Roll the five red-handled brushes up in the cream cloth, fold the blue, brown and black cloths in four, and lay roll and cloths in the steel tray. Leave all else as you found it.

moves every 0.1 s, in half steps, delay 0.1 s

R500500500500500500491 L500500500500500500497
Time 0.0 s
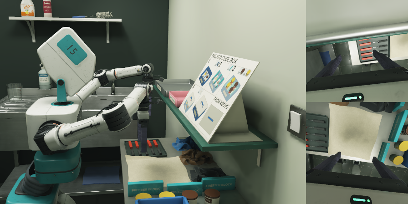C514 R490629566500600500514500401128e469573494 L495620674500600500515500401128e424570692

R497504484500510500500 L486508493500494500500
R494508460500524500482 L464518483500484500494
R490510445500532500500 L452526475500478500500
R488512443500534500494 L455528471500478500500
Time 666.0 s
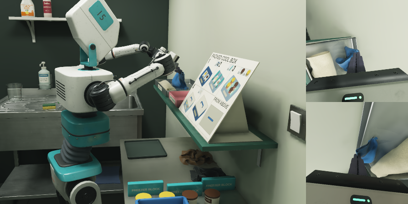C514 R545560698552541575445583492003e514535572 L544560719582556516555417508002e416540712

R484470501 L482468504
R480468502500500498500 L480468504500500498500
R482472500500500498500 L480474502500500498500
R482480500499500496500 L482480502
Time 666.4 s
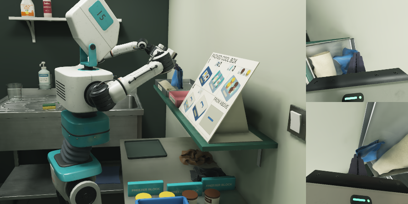C514 R542554698553540575446584493003e512532573 L541554719582554516554416507002e413539713

R482488500 L482488502502498498500
R482496500 L480496502
R480498500 L480500502500500500500
R480498500 L480498500
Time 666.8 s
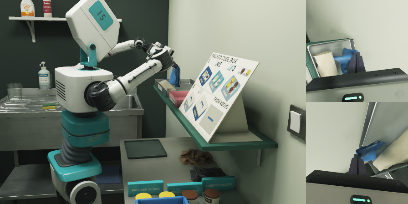C514 R537551698553539575448585493003e511530573 L536552720583553517552415507002e408539714

R480500500 L480498500
R482500500 L482500500
R485498499 L486500501
R489500498 L488500502
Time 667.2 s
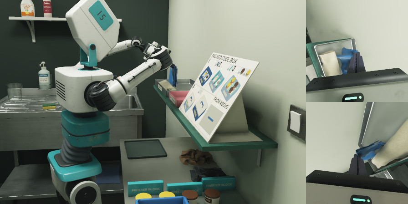C514 R534551698553539575448585493003e510529574 L533551720583553517553415507002e405539715

R494500499
L498500500
hold
hold
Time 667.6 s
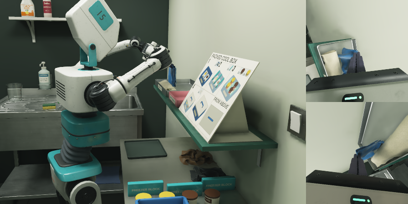C514 R532551698553539575448585493003e510529574 L531551720583553517553415507002e404540716

hold
hold
hold
hold
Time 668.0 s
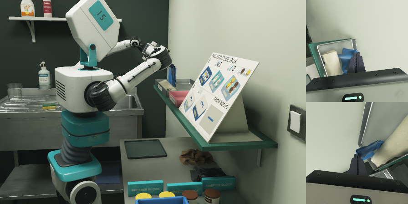C514 R532551698553539575448585493003e510529574 L531551720583553517553415507002e404540716

hold
R506510499500500502500 L506510501500500502500
R512520499501500504500 L513518501499500504500
R516524501499500506500e504506499 L516524501499500504500e515496495
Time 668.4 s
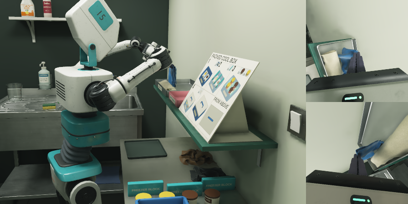C514 R533553698553540575446584493003e511530574 L532553720582554516554416507002e406540715

R518522500499500506500 L519524502499500504500
R518516500499500506500 L519518502500498508500
R522514499498502511500 L521516502498498511500
R526512499499502513500 L525512501499500513500
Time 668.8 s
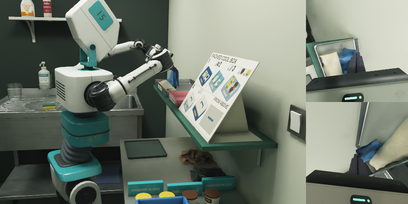C514 R538557699551544574441581492003e512532574 L537558720579559516559419508002e411539713

R527512501499500513500 L527510501501500512500
R529512500499500513500 L527510501501500512500
R529512500499500513500 L527514502498500511500
R529512502498500511500 L529514504498500511500
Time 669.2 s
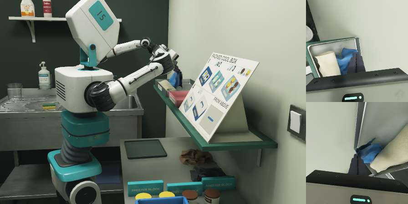C514 R543559699547549574435575492003e513534574 L542560720574565515565425509002e419537710

R529514504498500509500 L532514506500498508500
R531516504499500506500 L531516504500498508500
R531516504499500506500 L529518504499500506500
R531518504500500508500 L530518506499500506500
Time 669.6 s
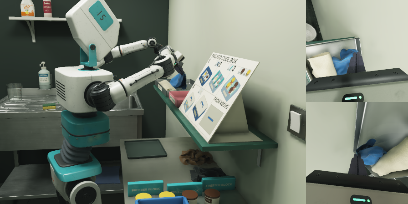C514 R550563700543552573430571491003e513538576 L549563721569571514570429510002e429537705

R529518502500500508500 L530518506499500506500
R527520502 L527520504501500506500
R525520503498500502500 L525522503
R525522503 L523522503500498502500
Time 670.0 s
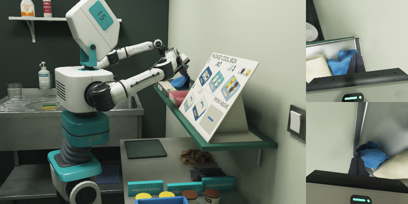C514 R556567701541554573427568490003e514542578 L555568722566574514573433509002e439539699

R523522501500502502500 L523522503
R520522500500502502500 L521522504500500502500
R516520501500500502500 L517520503500500502500
R513518501 L511518504
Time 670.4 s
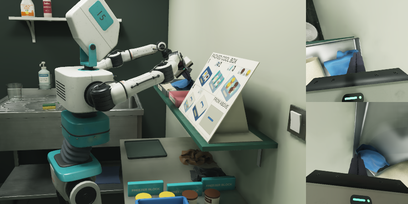C514 R561571701540555573426567490003e514546580 L560572722565575514574433510002e445542693

R511518502 L509518502
R510516500 L509516502
R508516500 L509516502
R508514498 L508514500
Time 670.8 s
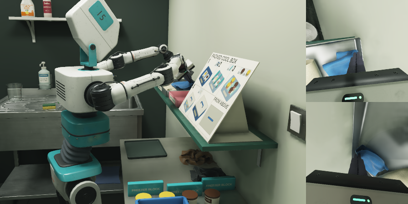C514 R563575702540555573426566490003e514549581 L562576723565575514574434510002e448544691

R506514501 L506512501
R504510499 L504510501
R502508500 L502508502
L502504502
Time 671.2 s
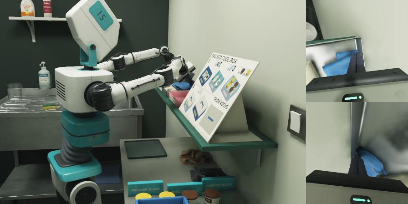C514 R564578702540555573426566490003e514550581 L563579723565575514574434510002e450546690

L500500502502500500500
L500500500
hold
R502500500500500498510 L500500502498500500510
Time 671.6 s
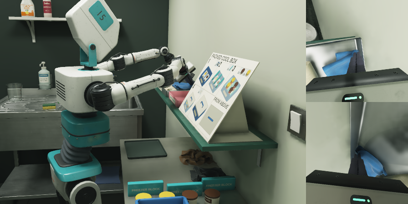C514 R564578702540555573426566490003e514550581 L563579723565574514574433510002e450546690

R502500500500500498505 L500500500498500500505
R500500500500502500507 L500502500500500500508
R500500500
hold
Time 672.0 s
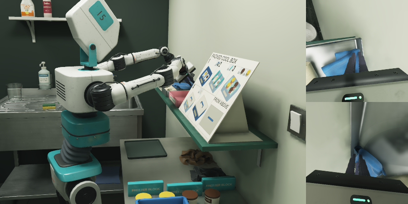C514 R564578702541555573426567491013e514550581 L563579723565574514574433510012e450546690

R500500500
R500502500500498500506 L502500498500500500505
hold
hold
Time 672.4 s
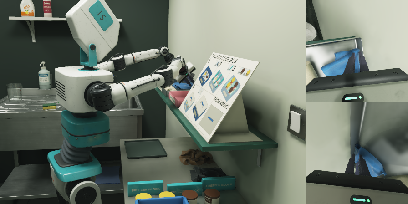C514 R564579702540555573426567490015e514550581 L563579723565574514574433510015e450546690

R500498500
R500494500 L500496500
R496490499 L498490500
R492486500498500502500 L492486500
R487480499 L485480497500500502500
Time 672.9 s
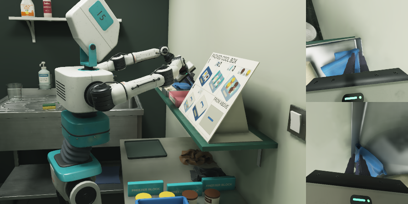C514 R564577702540555573426567490015e514549581 L563578723565574514574433510015e449545690

R481476498 L481474498
R477472497 L479472498
R477470497500500502500 L477472497498500502500
R475468497499500504500 L473468498499500504500
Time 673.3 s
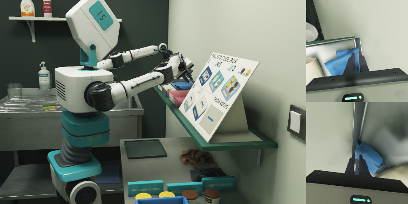C514 R560572701540556573426566490015e514547580 L560573722565575514574434510015e446543693

R473464496499500504503 L471464496499500504503
R469458496501500504500 L469460496499500504500
R469458496499500504505 L468458494499500504505
R473464498499500504500 L471464496499500504500
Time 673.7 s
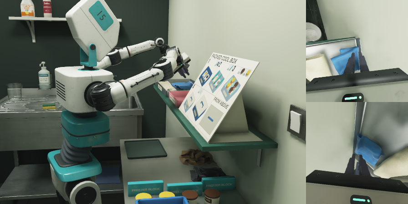C514 R554564700538557573424564490015e513542579 L553566722563577514576436510016e442538694

R477472499499500504500 L477472499499500504500
R485486499 L489486498
R498496498500500502500
hold
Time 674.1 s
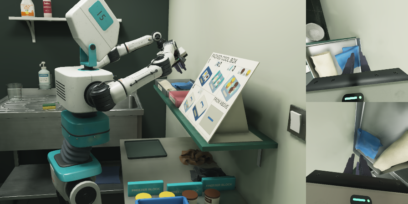C514 R549558700537559572422562489020e511538579 L548559721560579513578438511020e440534694

hold
R488494482500500500503 L501510506503498505493
R477490458500500500506 L500518510508496509488
R473486440 L502524510508494509500
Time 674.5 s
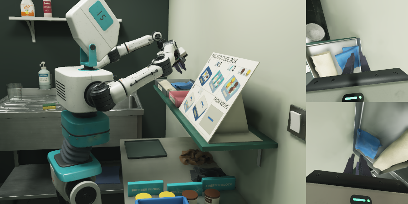C514 R548557697536559572422561490020e514537574 L549561722558580515579440511020e442535692

R468486435500500500510 L501528514508494509480
R465484438 L501532516508492509500
R465486442 L501532514508492509500
R471486449e506480450 L501534514510494510500
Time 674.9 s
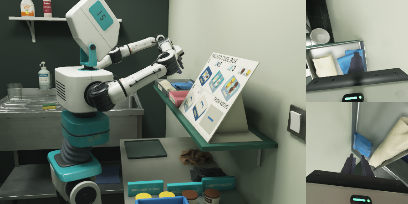C514 R542555685537558573422562490030e517533563 L549566724553582522582444511000e445536690

R474490454 L501534512512494510500
R477492458 L501536512512492510500
R478492464 L502538510513492512500
R484492473 L502534508513492512500
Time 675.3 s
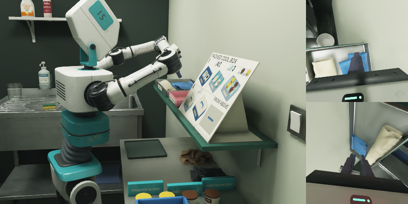C514 R536552674537558573422562490030e519530552 L549574727545584531585449511000e448538688

R488496480 L501528506512492510500
L499524504
R498500498 L498520502
L498516502500500500500
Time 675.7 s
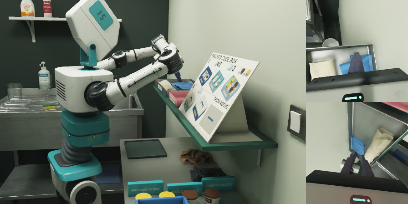C514 R534551670537558573422562490030e519529548 L549580728538584539588455512000e453541683

L498514500
L500510498
L500508500
hold
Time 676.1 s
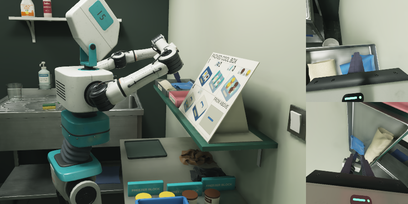C514 R534551670537558573422562490030e519529548 L549583728538584540588454512000e451542686

hold
L496502499
L494502499
L491502498
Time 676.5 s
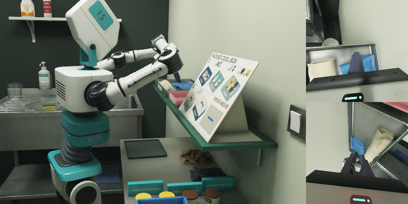C514 R534551670537558573422562490030e519529548 L549584728538584540588454512000e451542686

L489502498
L487502499
L487502499
L487502499
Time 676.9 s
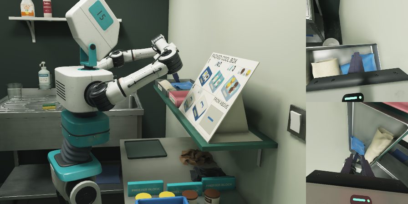C514 R534551670537558573422562490030e519529548 L546584728538584540588454512000e448540690

L487502497
L487502499
L487502499
L487502499
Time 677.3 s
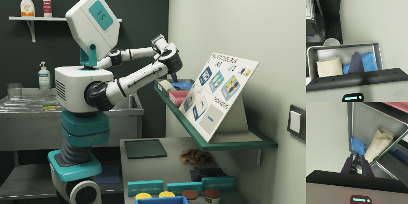C514 R534551670537558573422562490030e519529548 L544584727538584540588454512000e444539693

L489502498
L491502498
L491502498
L494502499
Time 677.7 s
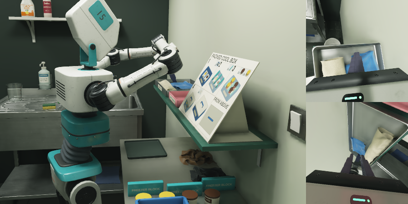C514 R534551670537558573422562490030e519529548 L541584727538584540588454512000e441538696

L496502499
L496496501
L496488501
L498476502
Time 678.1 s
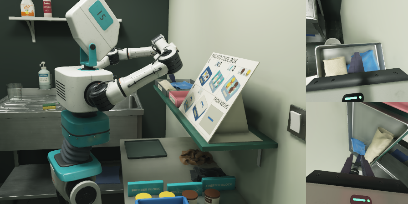C514 R534551670537558573422562490030e519529548 L540583726538584540588455512000e440538696

L500468502
L500472500
L500478500
L500488500
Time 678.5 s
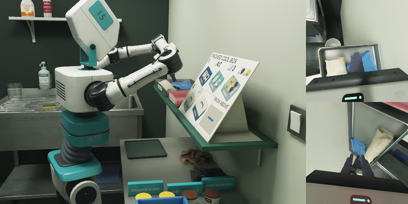C514 R534551670537558573422562490030e519529548 L540578727538584539588455512000e441536695

hold
hold
hold
R498500488 L502490498508510500510
R493498477 L503482493515522503520e485484505
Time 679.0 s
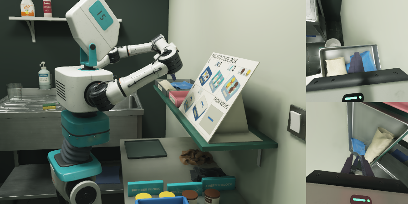C514 R534551670537558573422562490030e519529548 L540576727538584539588455512000e441535695

R489496466 L504474489517528505500
R488496462 L505472487519528502530
R487498460 L508470488519528502500
R487498460 L505470487517526503510
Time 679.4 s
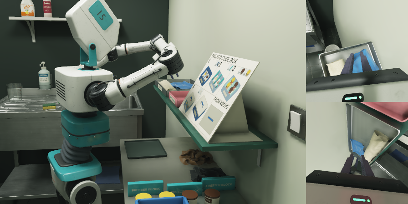C514 R531550662537558573422562490030e519529540 L541571724545579543589457486030e436531696

R488498462 L507470486517526503500
R489498466 L507474486517526503510
R491498475 L507482486517528503500
R495498485 L510488488517528503507
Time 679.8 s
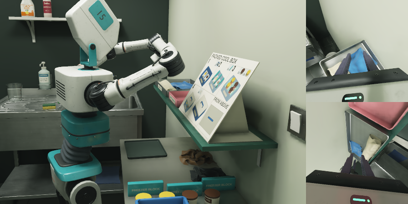C514 R529550655537558573422562490030e519530535 L542565722551575543586461466050e434530697

R498500492 L512494489517526505500
L516500488515526505506
L519506486515528505500
L522508487515528505507
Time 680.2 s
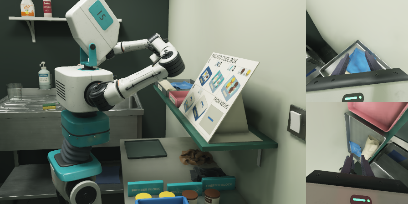C514 R528550653537558573422562490030e519530533 L545563719557571541578470445063e433530698

L524506489516528507500
L528508488516528507507
L528512488515528505500
L529512490515528505506
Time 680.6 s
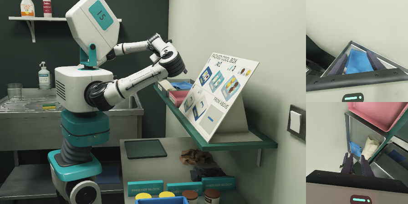C514 R528550653537558573422562490030e519530533 L550565717562569537565481426077e435532698

L529512492515528505500
L527514492516528507507
L523514495516528507500
L518518500513526505500
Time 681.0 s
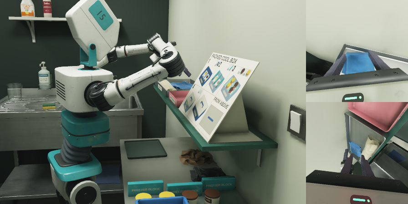C514 R528550653537558572422562490030e519530533 L557568715566568530546495411090e438536697

L516526501509516502500
L515534501
L513538501
L509538502
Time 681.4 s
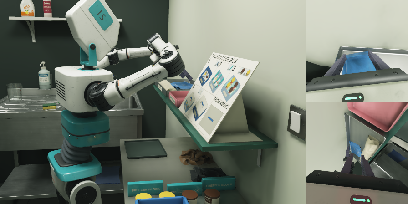C514 R528550653537558572422562490030e519530533 L560573715568568527537500407090e440539697

L504532501
L500522500
L500516500
L500514500
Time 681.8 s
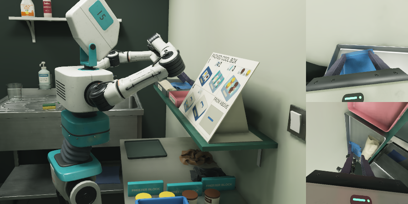C514 R528550653537558572422562490030e519530533 L561580715568568527537500407090e441542698

L500512500
L500510500
hold
hold
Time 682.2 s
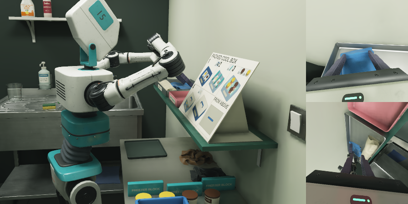C514 R528550653537558573422562490030e519530533 L561583715568568527537500407090e441543699

hold
L500502500500504500500
L500500500500508500500
L500500500500508500500
L500502500500508500500
